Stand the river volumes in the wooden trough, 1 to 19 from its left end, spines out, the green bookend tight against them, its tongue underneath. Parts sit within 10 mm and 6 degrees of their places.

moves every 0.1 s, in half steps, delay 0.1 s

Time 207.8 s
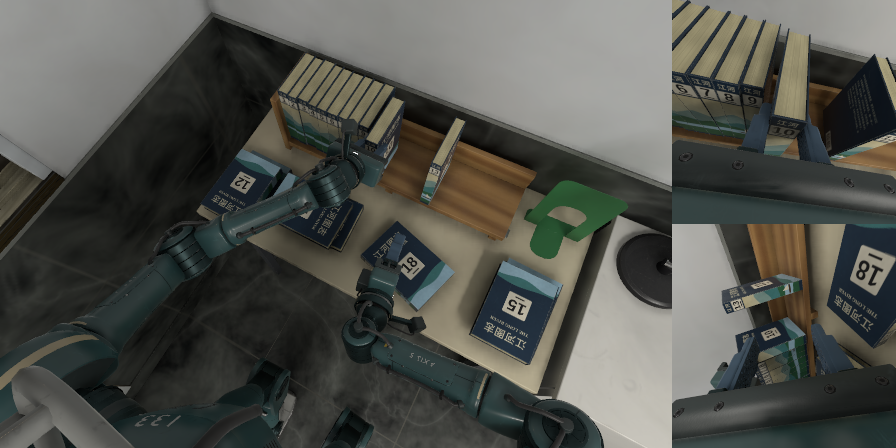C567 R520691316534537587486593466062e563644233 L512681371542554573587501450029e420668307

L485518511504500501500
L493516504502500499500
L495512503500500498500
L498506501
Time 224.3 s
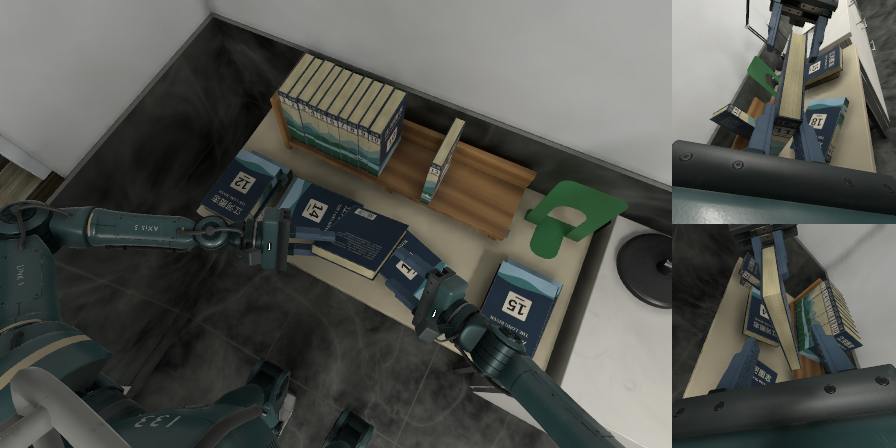C567 R517672299437532570522421556062e577610205 L490673312598521499482578440021e363644311

R510510511491526553500e508582475 L546490563465454491500e548514521
R508512508490526555500e502572482 L543492560465454491500e551520519
R508512510491526553500 L540490562465452491500
R510510511491528553500 L538488563465452491500
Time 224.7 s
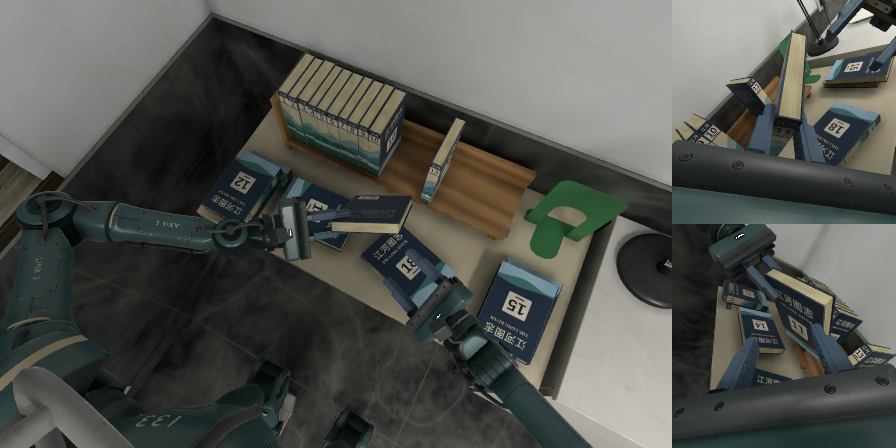C567 R518674301442513580562443554062e579628199 L499672326593521529511559420021e376645317

R510512509491526553500 L538492561465454491500
R510512509491526553500 L538492561467454492500
R510512509491526553500 L536494561467454492500
R510514509491526553500 L535494558467454492500
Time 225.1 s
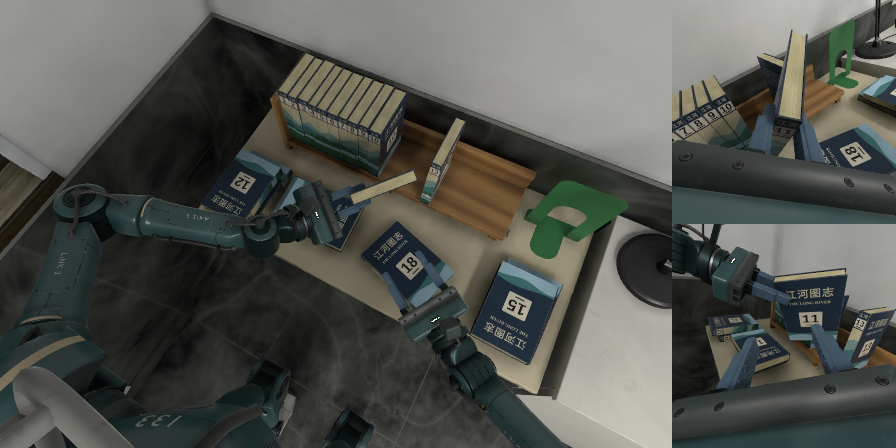C567 R520676303454501589585471544062e578637199 L506672338582527550538540417021e387647319

R513514507491526553500e491532510 L535494558468454490500
R513516507491526553500 L535496556468454490500
R511516507491526553500 L535498558467452492500
R511518507491526553500 L531502555468456494500
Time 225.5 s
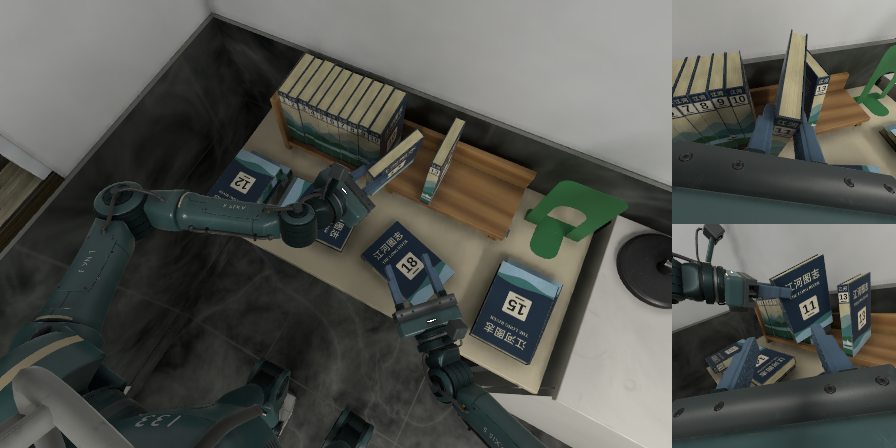C567 R523679305473493596596509528062e576644200 L513671350563538567566518427021e403648320

R513516507491526553500 L526510554473462493500
R511518507489526553500 L511524554479470493500
R511518507489526553500 L501540554487480495500
R511518505491526553500e487524517 L493540544494490499500
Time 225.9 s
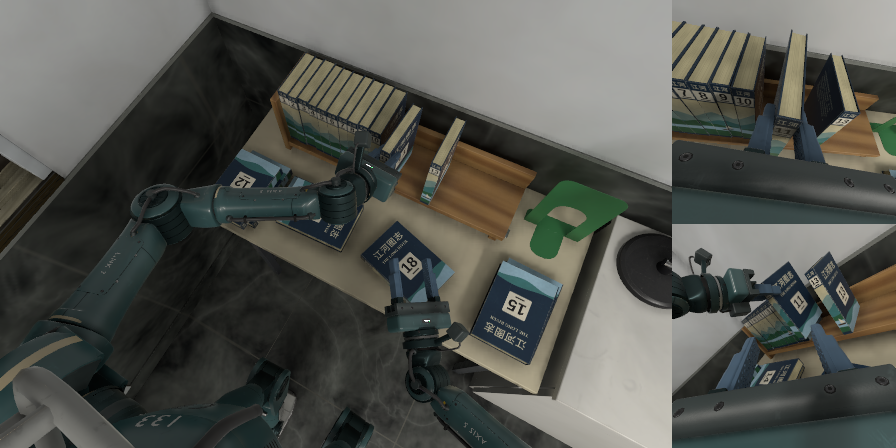C567 R525683307497496600586551505062e572653203 L518675363544552573586501449021e420649318

R511520505491526551500 L495520521
R509520504491526551500
R509520504491526553500
R509522504491526553500
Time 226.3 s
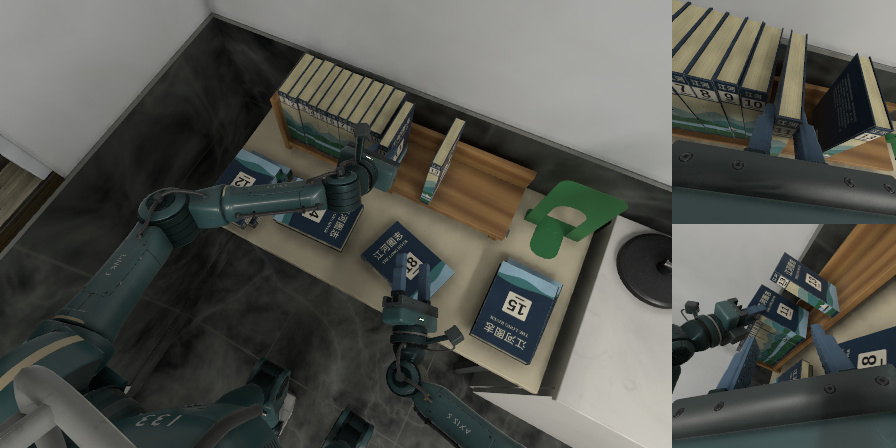C567 R527687308514503599564576489062e570657205 L518680367542554573587500451021e420650317

R509522504491526553500 L500498500502500499500
R507522504491526553500
R508524502489526553500e488512515
R506524501489526553500e490510516
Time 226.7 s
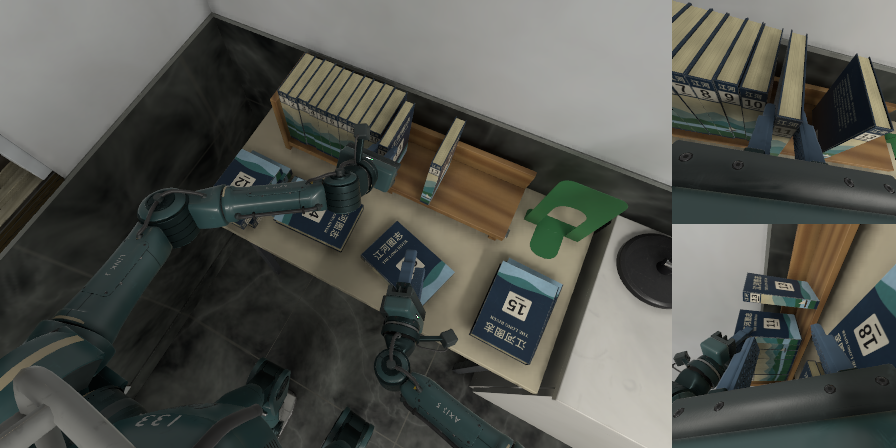C567 R529691309528519594527593474062e567662208 L518680367542553574587500451021e420650317

R505522503491526553500e491510512
R503518503494520542500
R502508500497510520500
hold
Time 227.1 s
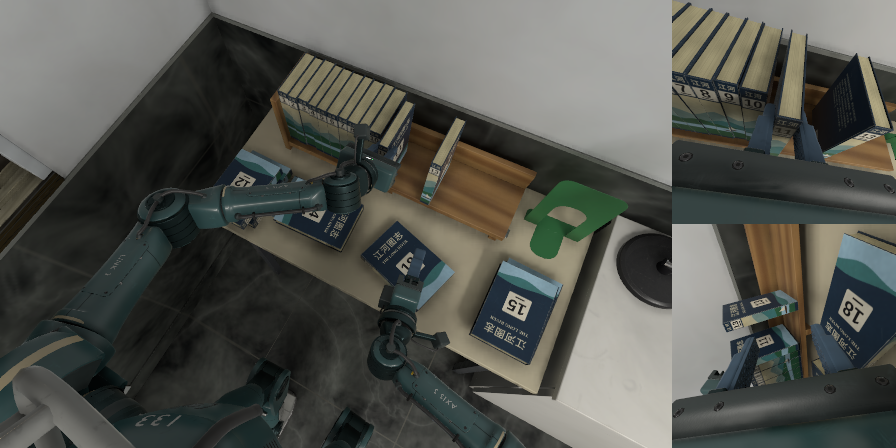C567 R531696309534537586486593466062e565664210 L518680367542553573587500451021e420650317

hold
R500500500
L498504501
L490512506504500501500
L485520509506500501500
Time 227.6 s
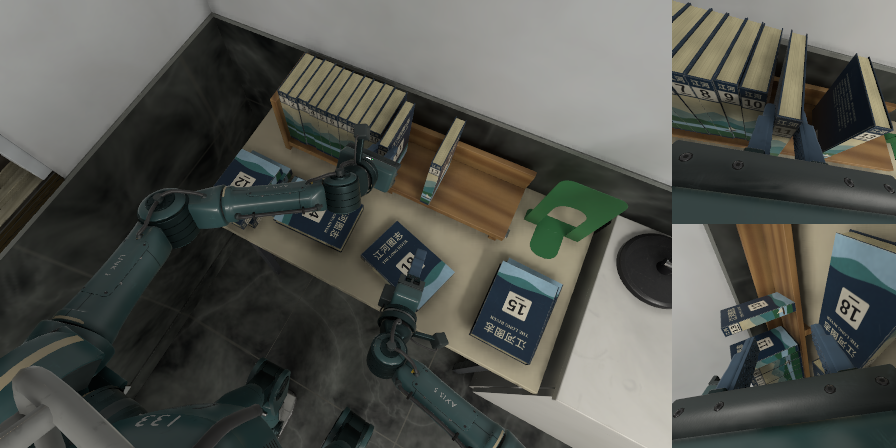C567 R531696309534537586486593466062e565664210 L518680367542553573587500451021e420650317

L485522509506500501500
L490520506
L493516504500500498500
L498510501
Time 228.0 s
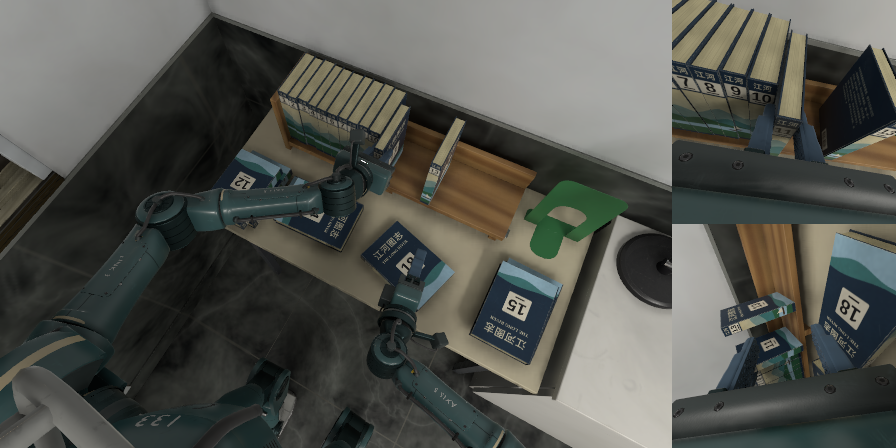C567 R531696309534537586486593466062e565664210 L515685369542552574587501450021e417652317

hold
hold
L500506500500498500500
hold
hold
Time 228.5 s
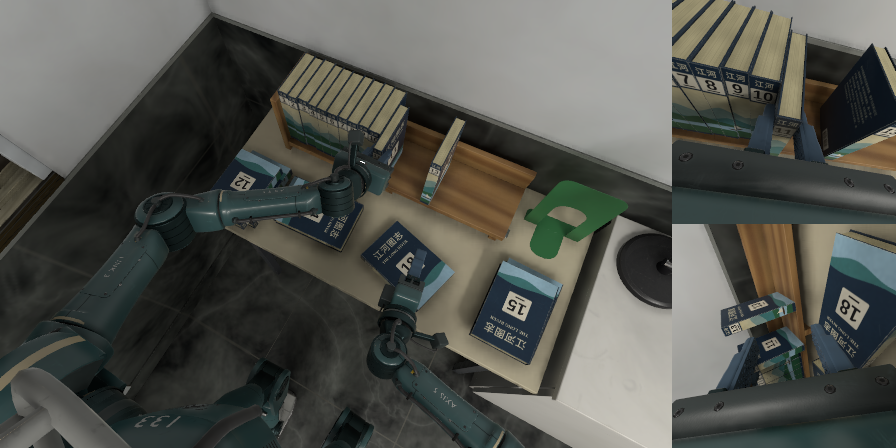C567 R530696309534537586486593466062e565664210 L515685369543552574587500450021e418652317

L500508502500498500512
hold
hold
L500500498500500500500
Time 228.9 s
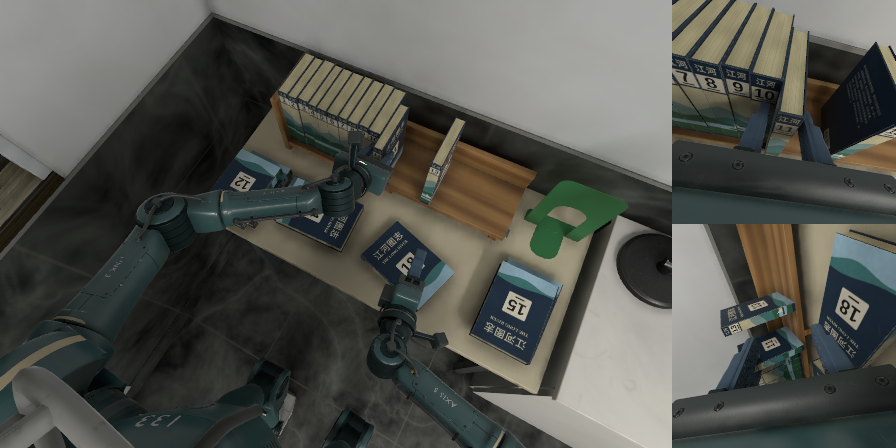C567 R530696309534537586486593466062e565664210 L515686369542552575587500451033e418653317

L489498479
L471494443
L476498430
L503508447
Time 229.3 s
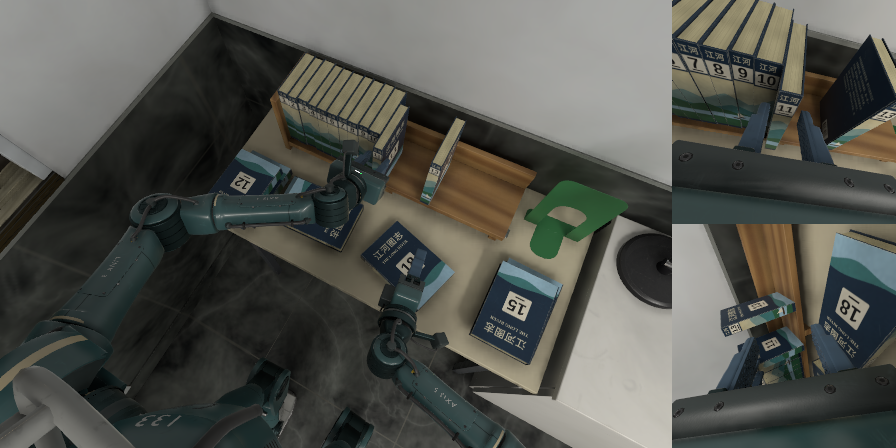C567 R530696309534537586486593466062e565664210 L511685362542552574587500451033e414654317

L532514489
L542510537
L537502559
L523498549
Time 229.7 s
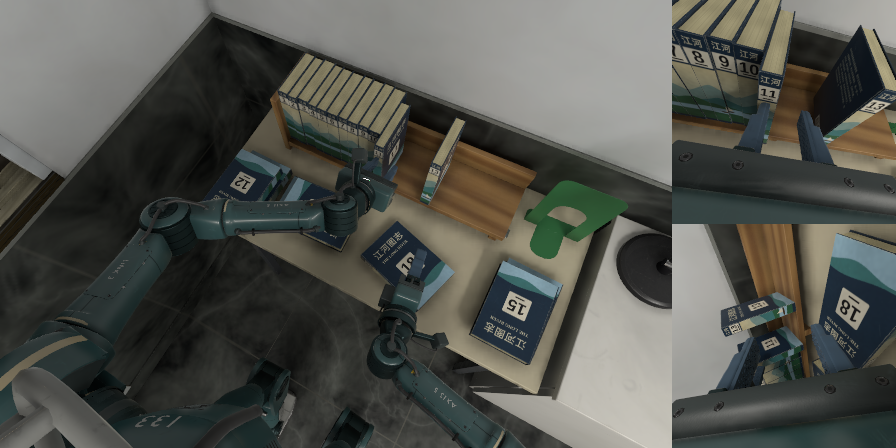C567 R531696309534537586486593466062e565664210 L517687363542552575587500451033e418655316

L514498526
L505498512
hold
L500500502
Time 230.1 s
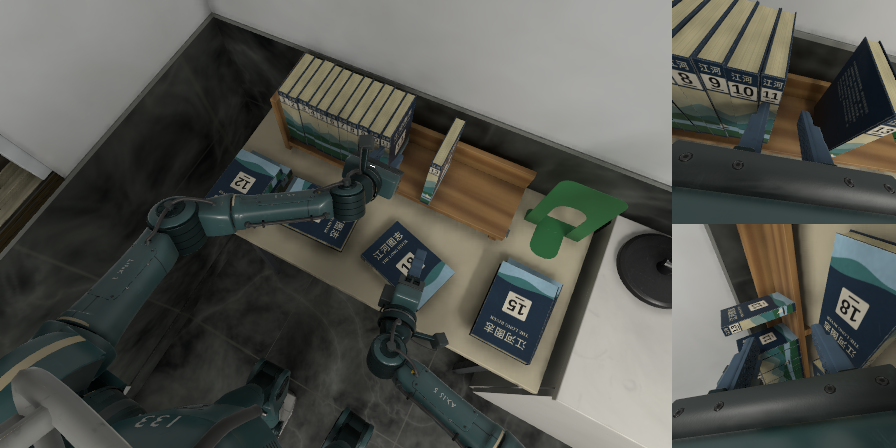C567 R530696309534537586486593466062e565664210 L520687368542552574587500451033e423653315

hold
L492492483
L477476453
L465464427
L462460420
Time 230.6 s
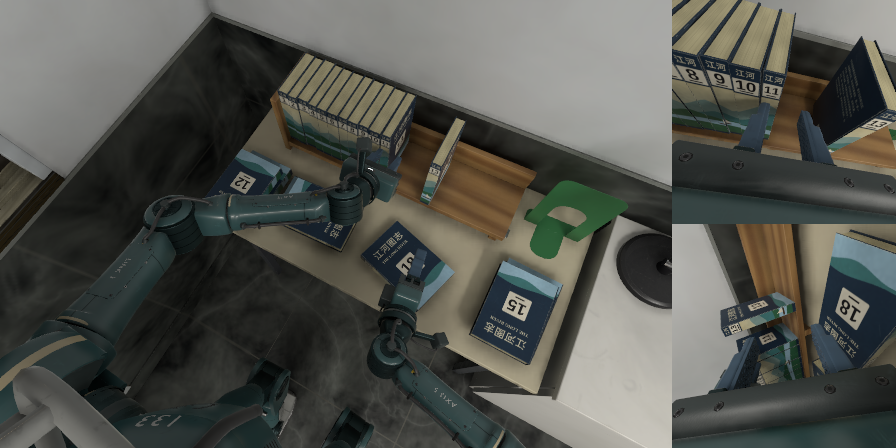C567 R531696309534537586486593466062e565664210 L518685364542552574587500451033e420653316

L471470437
L486486467
L496498491
hold
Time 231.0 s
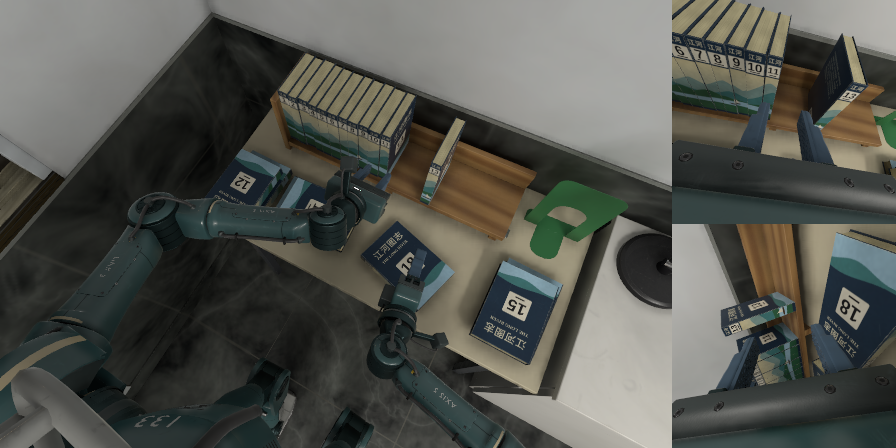C567 R530696309534537586486593466062e565664210 L512679351542552575587500451033e414653317

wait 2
L500500500
B500502500
B500506500
B500511500
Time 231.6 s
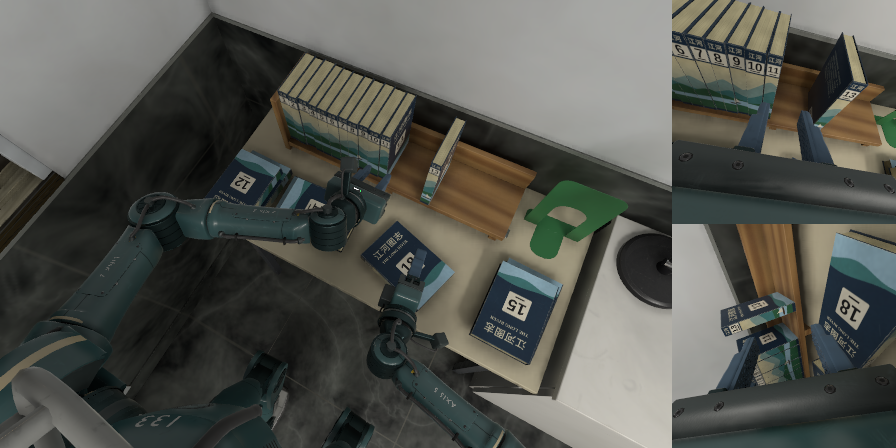C567 R530696309534537586486593466062e565664210 L512679351542552574587500451033e414653317

B500517500
B500522500
B500526500
B500529500
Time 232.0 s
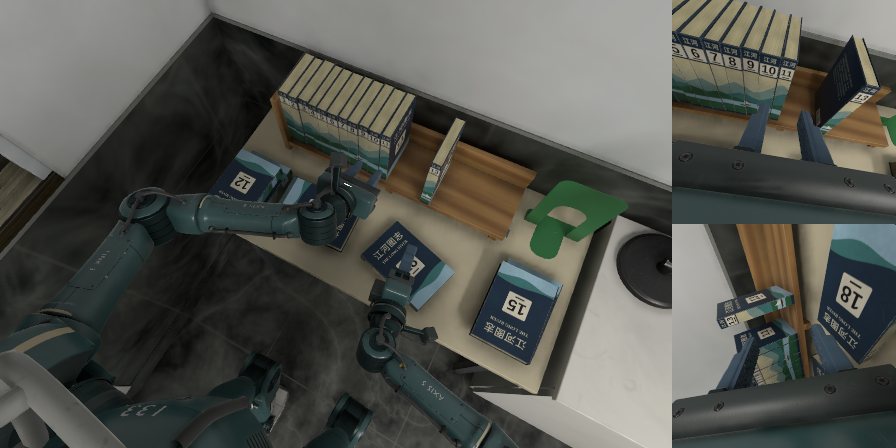C567 R524696313534537586486593466062e557664215 L505679355542552574587500451033e406653322

B500532500
B500534500
B500536500
B500538499
